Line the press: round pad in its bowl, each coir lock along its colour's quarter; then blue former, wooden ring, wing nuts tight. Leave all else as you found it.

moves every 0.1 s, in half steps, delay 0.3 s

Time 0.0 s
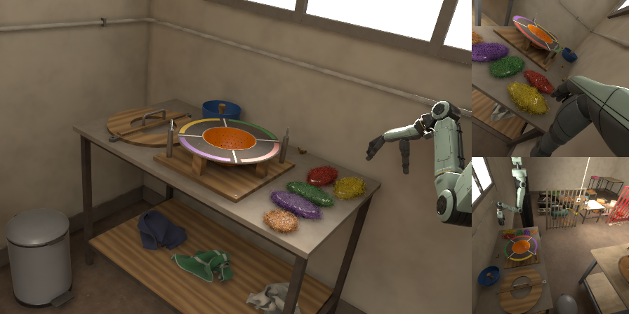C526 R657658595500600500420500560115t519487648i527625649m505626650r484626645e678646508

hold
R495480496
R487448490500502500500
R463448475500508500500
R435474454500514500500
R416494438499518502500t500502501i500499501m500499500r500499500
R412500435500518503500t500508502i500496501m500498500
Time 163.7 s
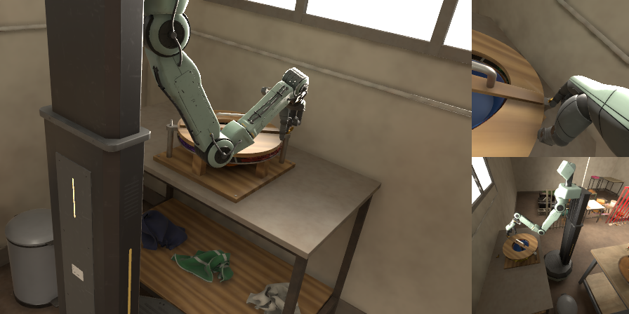C526 R561648616500600500530500595035t520519649i519594650m508553589r487548580e499640545

R543502512i500505501
R545500493i499506501
R534498478i499505500
R521498465i499503500
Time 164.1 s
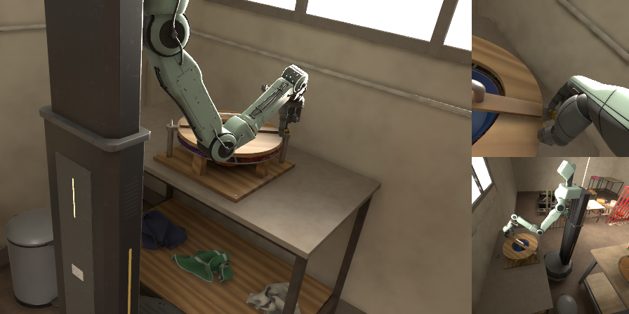C526 R563648625500600500529500596032t520519649i520588650m508553589r487548580e501637550

R505502456i499501499
R491504451i499498499
R480504453i499492499
R473504460i500483500
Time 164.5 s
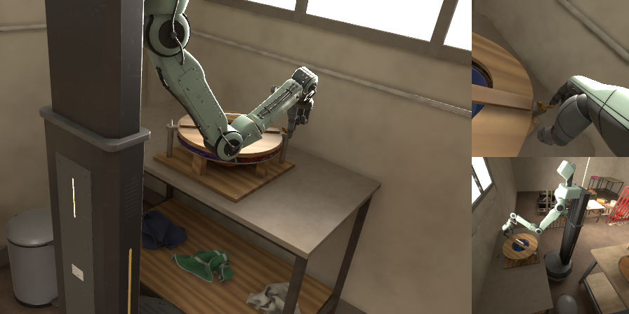C526 R570648621500600500529500596037t520519649i520597650m508553589r487548580e505635549

R468504469i502475501
R463502475i504467501
R459502485i505460501
R458502489i506455500
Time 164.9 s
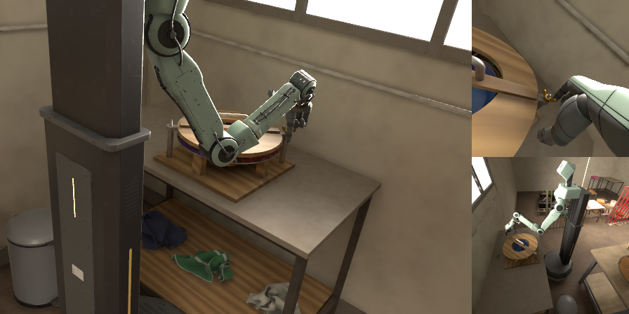C526 R567649614501600501529499596047t520519649i516616648m508553589r487548580e502639544

R459502492i507450498
R461502496i508449496
Ri508447494
Ri508448493
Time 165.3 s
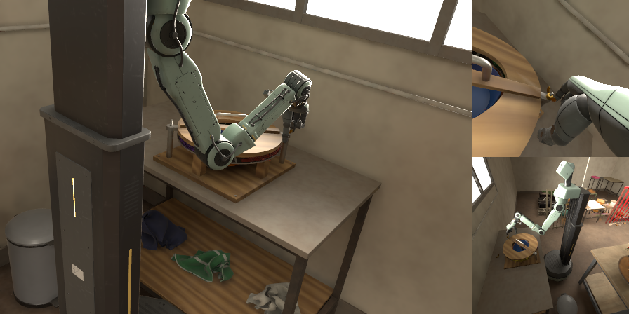C526 R565649612501600501533499594046t520519649i516615648m508553589r487548580e498641543

Ri508450492
hold
hold
hold
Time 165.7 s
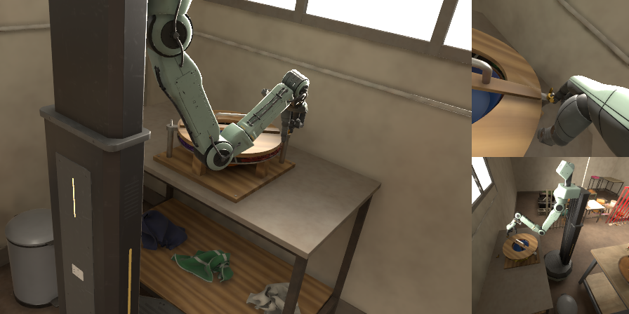C526 R564649613501600501535499594043t520519649i516609649m508553589r487548580e498641543

hold
R464504488
R468504489
R480504493
R491500498
R496496499
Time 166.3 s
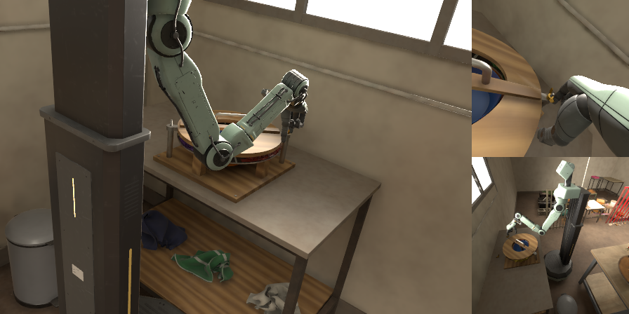C526 R564649613501600501535499594042t520519649i517608649m508553589r487548580e497641543

R495484496i507462492
R490462497i505479495
R500456500i497521506
R504478501i495529508
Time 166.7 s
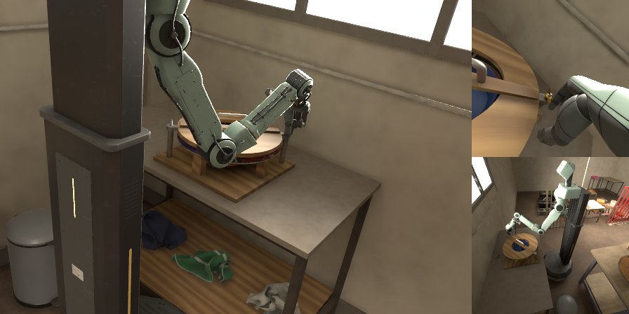C526 R565649614500600500532500595023t520519649i523570645m508553589r487548580e500639544

Ri496526505
Ri498512502
Ri499505500
R499500502
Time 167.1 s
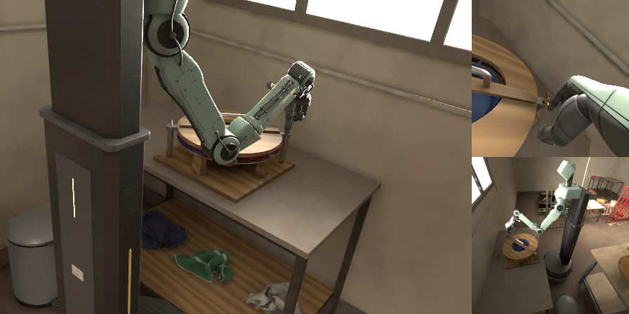C526 R565642613500600500529500596031t520519649i521585649m508553589r487548580e503637546

hold
R500502503
hold
hold
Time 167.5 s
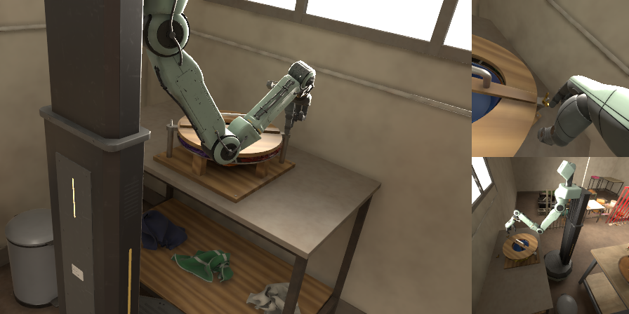C526 R565642613500600500529500596035t520519649i520593650m508553589r487548580e504637546

R496480519500506500500
R492464544500512500500
R486472572498520499500
R481492593500526497500t500503500i500499500
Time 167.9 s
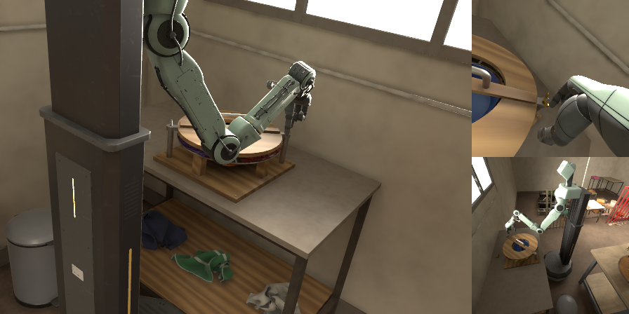C526 R565642614500600500530500595035t520519649i519593650m508553589r487548580e504637546

R478500603500530497500t500506500i500495500
R477500605500530497500t500506500
R478502603498530496500t500505500i500495500
R480508605499530494500t500501500i500499500
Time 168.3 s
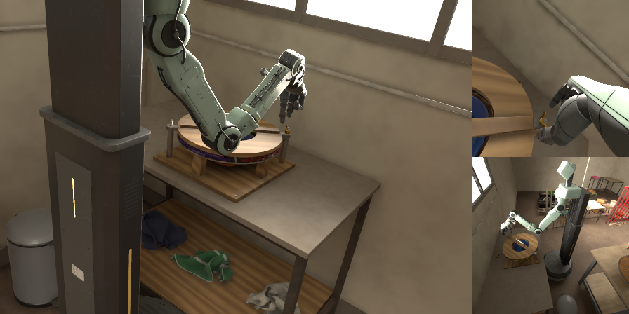C526 R562637631500600499545500589034t520520649i519593650m508553589r487548580e503633556

R480514605501530496500t500510498i501490499m500500499r500500499
R479522602500532497500t500501500i500499500m499500500r500500501
R481536596500532497500t500505499i500495499r500500499
R482550589501532496500t499496501i499503501m500500501r500500501
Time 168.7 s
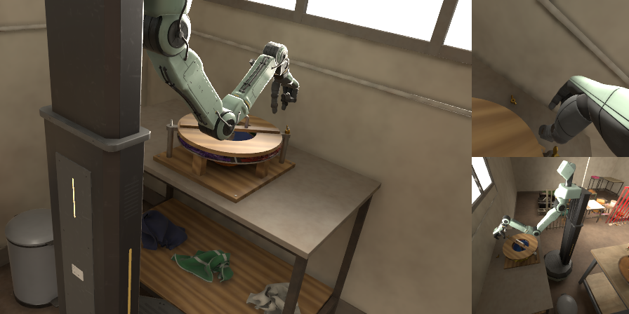C526 R558638654502600497564501577026t520525649i520588650m508553589r487548580e499628570

R486570569501534496500
R490588550500534497500t500497500
R495596531500530497500t500499500
R497594520500528497500
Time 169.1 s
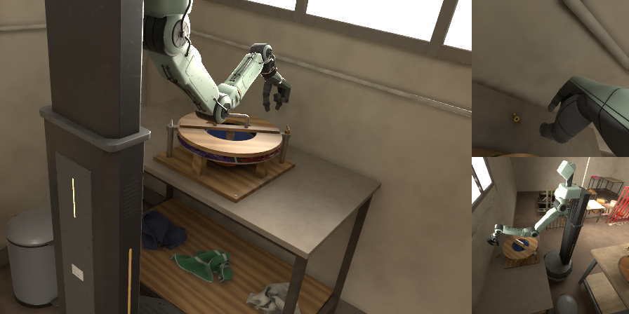C526 R554647674502600495581501558021t520529649i520585650m508553589r487548580e494620583

R498584513500520497500
R498572506500510497500
R500546500501504498500
R501520498
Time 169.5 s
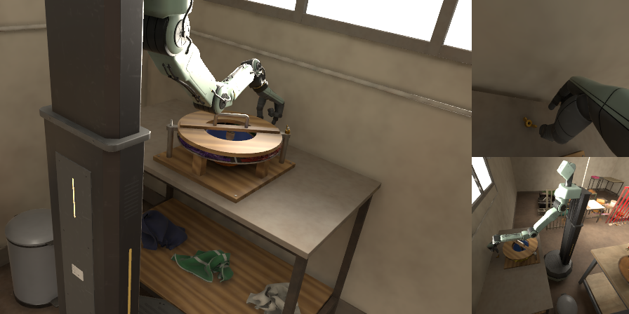C526 R553667681502600493592501539024t519527649i519586650m508553589r487548580e491615590

R501506498
hold
R500500500500502500500
hold
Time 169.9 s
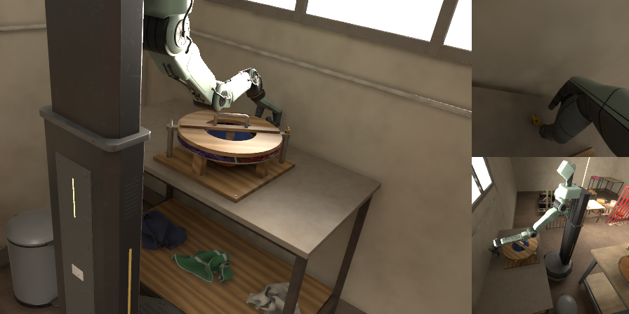C526 R553675681502600493593500536024t519527649i519586650m508553589r487548580e490613591

hold
hold
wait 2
R500500497
hold
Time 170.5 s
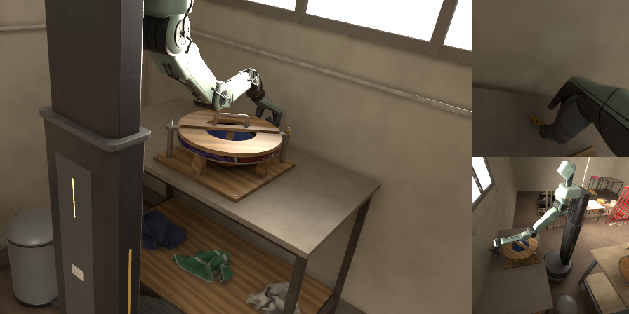C526 R553675681502600493594500535024t519527649i519586650m508553589r487548580e490613591

hold
hold
R496518505498496499500
R494536508497492498500
R496546505
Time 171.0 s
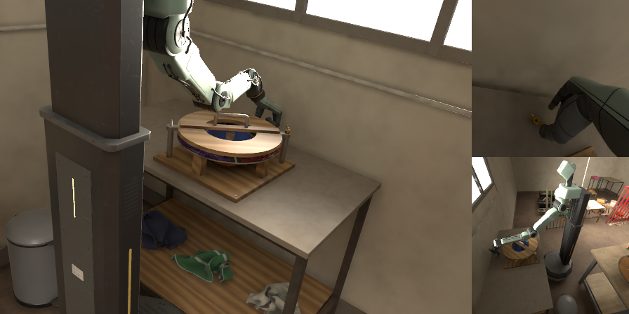C526 R553675681502600493593500535024t519527649i519586650m508553589r487548580e490613591

R499544502t500502500i500496500
R500532500500500500500t500506500i501493500
R500518500i501493500
R498510499t500505500i501493500
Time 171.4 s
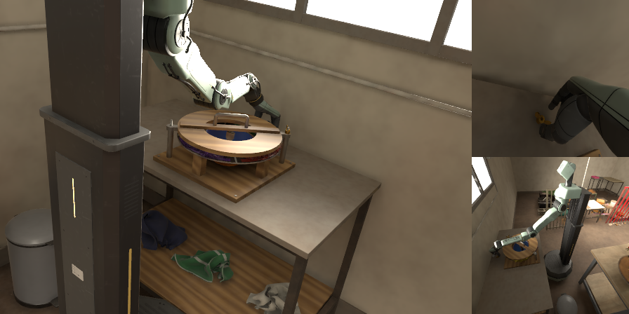C526 R552682682504600492592500539024t519527649i519586650m508553589r487548580e490611592

Rt500504500i501493500
Rt500504500i501492500
Rt500504500i501492499
Rt500505500i501492499
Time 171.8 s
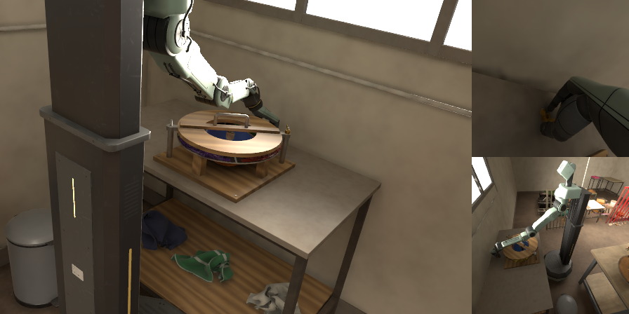C526 R552687682504600492592500539015t519532649i520580651m508553589r487548580e491610594

R498504499t500505500i501492500
Rt500501499i500498499
Rt501505499i501494498m500500499r500500498
Rt501508497i502492496m500499496r500500496
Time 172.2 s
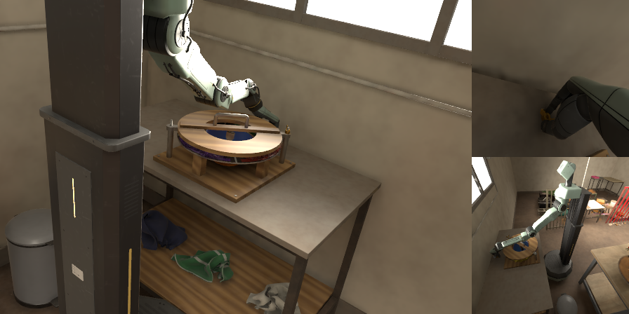C526 R552687682504600492592499539007t520537649i521573651m508553590r487548580e491610594

hold
Rt500509498i501491498m500500496r500500496
Rm500500496r500500497
Rm500500496r500500497
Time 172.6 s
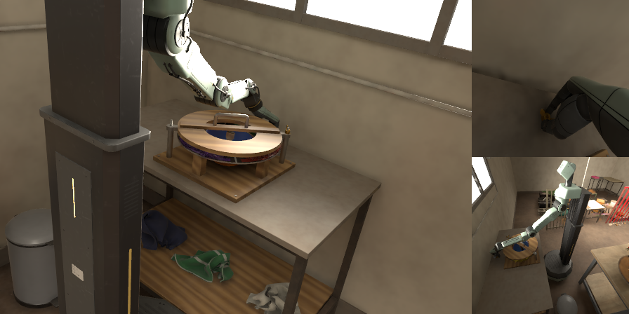C526 R552687682504600492592499539005t520537649i521571650m508553588r487548578e491610594

Rt501508498m500500496r500500497
R500498497
R500474497m500500496r500501497
R497444498500498500500
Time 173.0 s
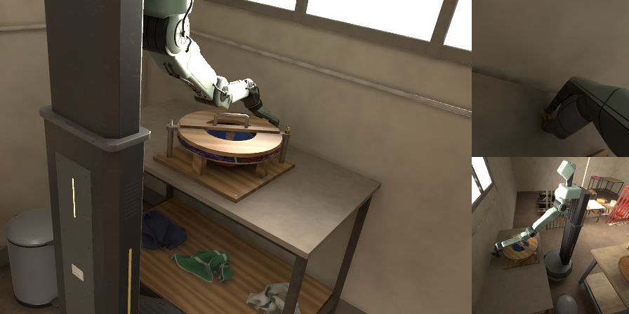C526 R552687682504600492592499539005t519538649i521571651m508552583r487548574e491610594

R491430496500492500500m500500497r500501497
R483432490499488502500m500501498
R478434486499486502500m500501498r500501498
R474430485500482500500
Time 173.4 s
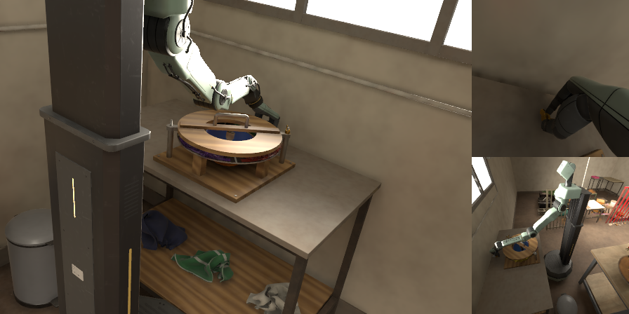C526 R552681682504600492592499539005t519538649i521571651m508552579r487549571e490613591

R469420482498478499500
R462412477497476500500m500501499r500502499
R453412473499474502500
R443420466499472502500
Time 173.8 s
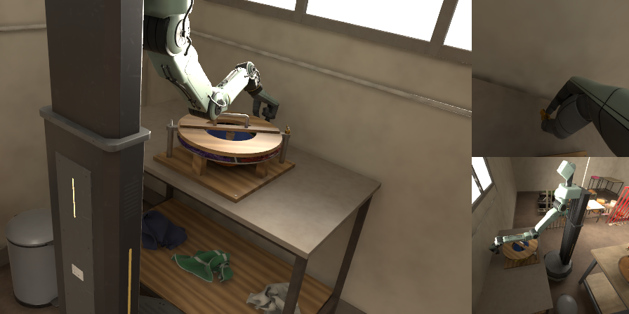C526 R547665679505600493587499549005t519538649i521571651m508553576r487550568e487620586

R429434458499470502500
R419452452497470500500
R413470450497472500500
R411484449498474503500
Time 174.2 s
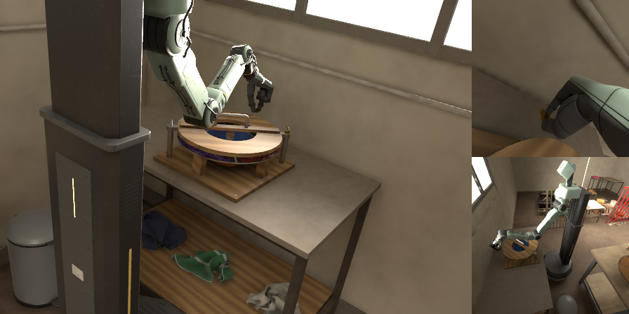C526 R537647673507600494576499566006t519538649i521571651m508554576r487552567e484626581

R409494448498474503500
R412498447497476500500
R411498449497476500500
R411500449498474503500
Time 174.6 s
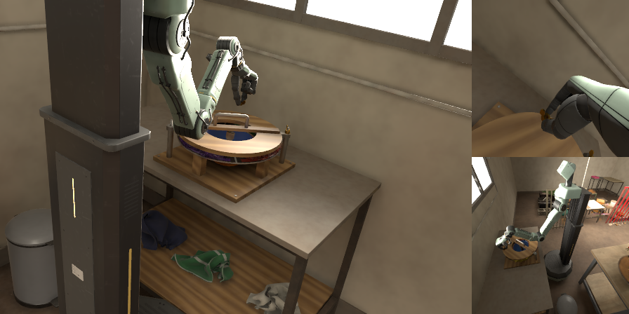C526 R518639662508600495560499580006t519538649i521571651m508554576r487552567e477634573

R414502449498474503500
R420502453499476502500
R434500461499482502500
R451502471498488503500
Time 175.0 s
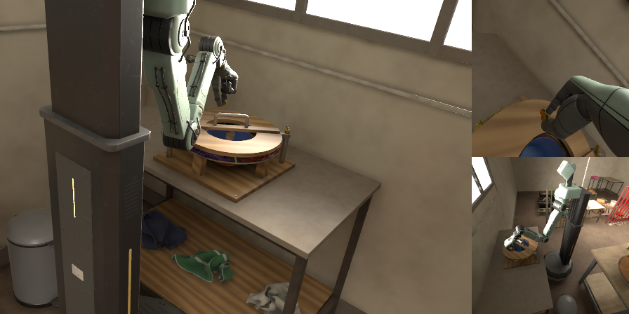C526 R498638651509600497543499590006t519538649i521571651m508554576r487552567e469641563

R477502488499492502500
R494500498
hold
hold
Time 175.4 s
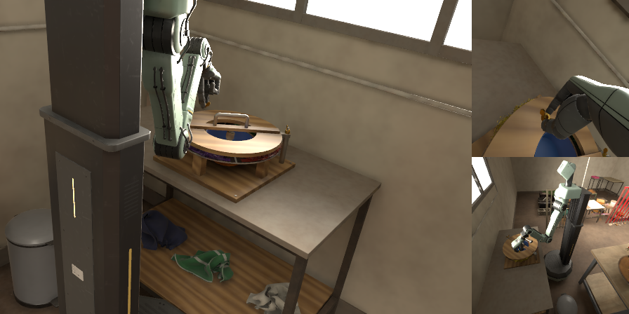C526 R484639642509600498530499595006t519538649i521571651m508554576r487552567e465644556

B498500500
B489500500
R500500500 B476500500
B463500500
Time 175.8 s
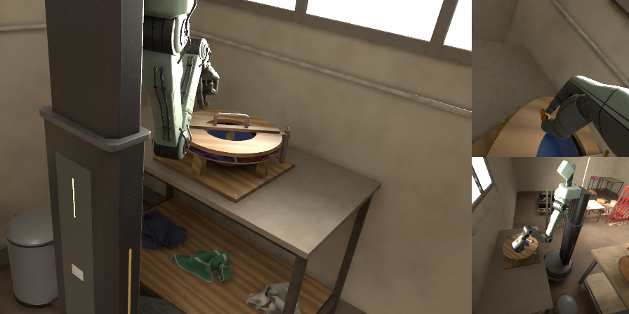C526 R483639642509600498529499596006t519538649i521571651m508554576r487552567e464645556

B455500500
B451500500
B451500500
B456500500
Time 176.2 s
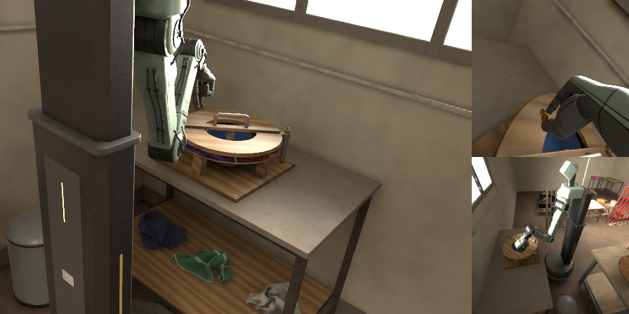C526 R478639635509600497529500596006t519538649i521571651m508554576r487552567e459644548

B466500500
B479500500
hold
R504504505497500500500
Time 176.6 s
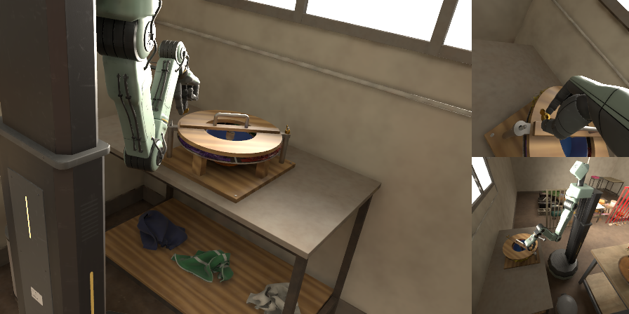C526 R465639617509600498529499596006t519538649i521571651m508554576r487552567e447645531

hold
hold
hold
R488500499
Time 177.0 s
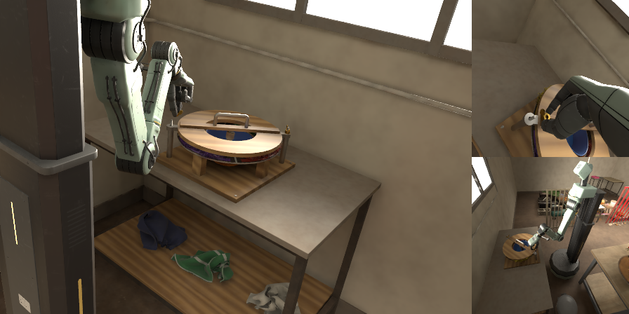C526 R462639613509600497529500596006t519538649i521571651m508554576r487552567e443644527

R481506506
R481516506
R486522502
R491518498
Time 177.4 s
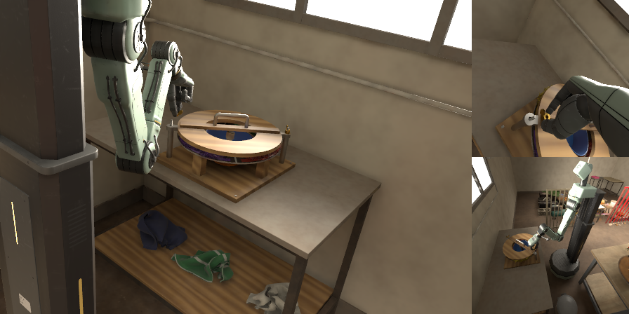C526 R461639613509600497529500596006t519538649i521571651m508554576r487552567e443644527

R498510499
R500508500
R500508500
R500508500
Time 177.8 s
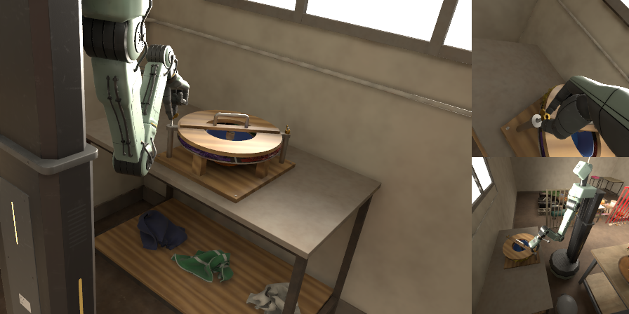C526 R458643614509600497529500596006t519538649i521571651m508554576r487552567e441645524

R500508500
hold
hold
hold
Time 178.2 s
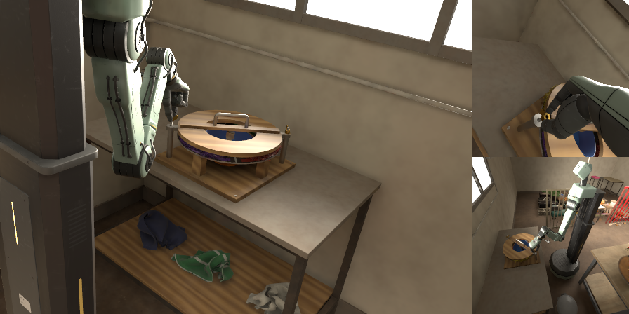C526 R458644614509600497529500596006t519538649i521571651m508554576r487552567e441646523

R500510500t501504499i501496499
R500518500t500499500i500499500
R500518500t499500500i500500499
R500512500t500501500i500500499
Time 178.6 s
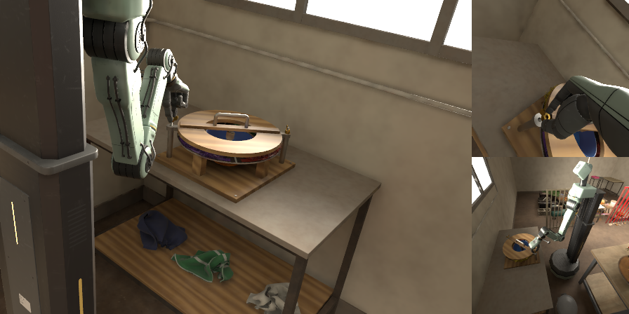C526 R458645614509600497529500596006t519538649i521571651m508554576r487552567e441646523

R499504494t500501500i500501500
R497498490500500503500t501500500
R497496490501500506500t500496500i499504500
R500496493502500507500t500498500i500501500m500499502r500499502
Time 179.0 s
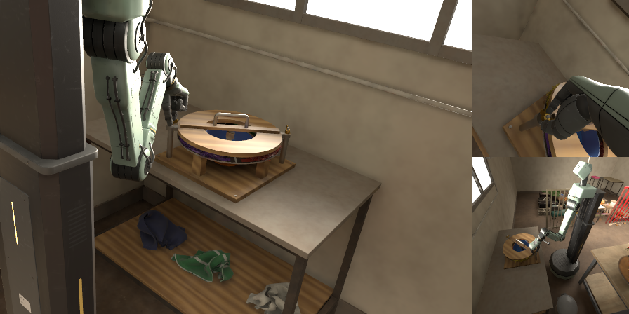C526 R458649614509600497529500596008t519536649i521571650m508554576r487552567e441647520

R500496493502500507500t500496500i500503499m500500502r500499503
R500494493502500507500t500499500i500501499m500500502r500498505
R500496493501500506500t500496500i499503498m500500502r500498506
R502496491501500506500t500498500i500500498m500497506r500499506
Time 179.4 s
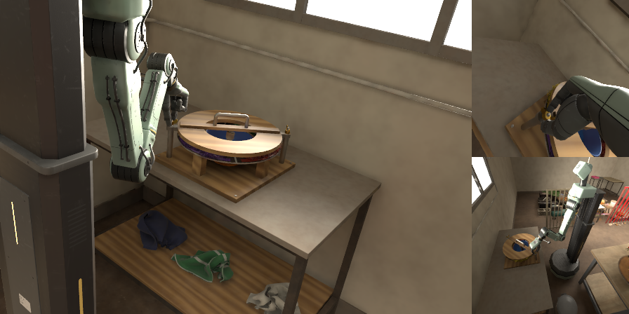C526 R457648612506600498529500596012t519534649i520577651m508554576r487552568e441647519

R507498488t500495500i499502498m500499505r500499506
R514500481i500501499m500497506
R519500471t500493500i499504499m500498505r500499503
R515500464t500492500i499507500m500499504
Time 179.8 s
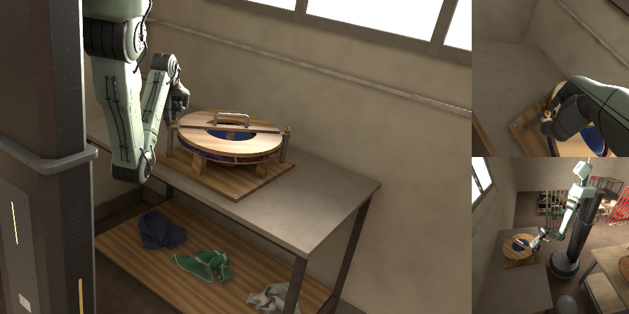C526 R457647611501600499529500596017t519531649i520582650m508553579r487549574e442648518

R498500456t500489500i499510500m499502504
R479500457i500509500r500500501
R461500471t500496500
R453500493499500502500t501500500i501500500
